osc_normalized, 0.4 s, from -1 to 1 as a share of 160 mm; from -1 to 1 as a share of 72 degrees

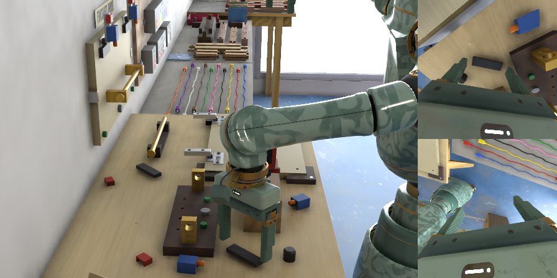R 438 -344 281, -1 1 -100, 57 -82 -1, 110. L 454 611 34, 0 0 -100, 79 -61 0, 87. Base. Camera 390 1494 593, 13 -92 -38, -99 -14 0

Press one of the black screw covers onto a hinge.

[0.000, 0.000, 0.000, 0.000, 0.000, 0.000, -1.00, -0.002, -0.001, -0.095, -0.001, 0.002, 0.000, -0.18, 0.000, 0.000, 0.000]
